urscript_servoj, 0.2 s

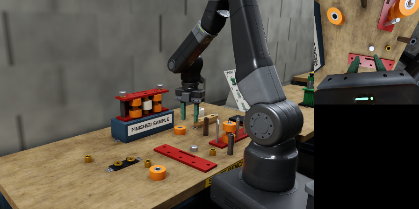R joints -8 30 103 -1 47 68, 469 -9 135, 0 -1 -100, -86 -51 0, 43. Torso joints 510. Base. Camera -455 660 504, 84 -47 -26, -49 -87 -1
servoj([-0.1410, 0.5203, 1.7923, -0.0094, 0.8282, 1.1883])
rq_move(155)
set_torso([0.510])
set_base([0.000, 0.000, 0.0000])

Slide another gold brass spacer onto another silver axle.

servoj([-0.2557, 0.5593, 1.7582, -0.0007, 0.8206, 1.2975])
set_base([0.000, 0.000, 0.0001])
